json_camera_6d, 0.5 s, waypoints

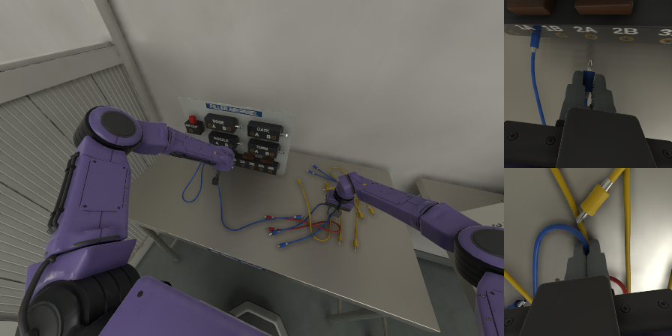R 353 196 753, 1 67 74, 93 27 -26, 5. L -145 -13 830, -17 11 98, 87 49 10, 13. Base. Head 20 46. Camera 690, 0 -70 -72
{"right": {"position": [0.353, 0.196, 0.753], "rotation": [0.373, -0.690, 0.621, 0.928, 0.268, -0.260], "gripper": 0.005}, "left": {"position": [-0.145, -0.013, 0.830], "rotation": [0.467, -0.867, 0.176, 0.867, 0.488, 0.100], "gripper": 0.013}, "base": [0.000, 0.000, 0.000], "head": [0.348, 0.801]}

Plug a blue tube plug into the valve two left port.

{"right": {"position": [0.354, 0.198, 0.755], "rotation": [0.377, -0.690, 0.618, 0.926, 0.271, -0.263], "gripper": 0.000}, "left": {"position": [-0.147, -0.015, 0.885], "rotation": [0.461, -0.870, 0.176, 0.872, 0.481, 0.092], "gripper": 0.000}, "base": [0.000, 0.000, 0.000], "head": [0.346, 0.802]}
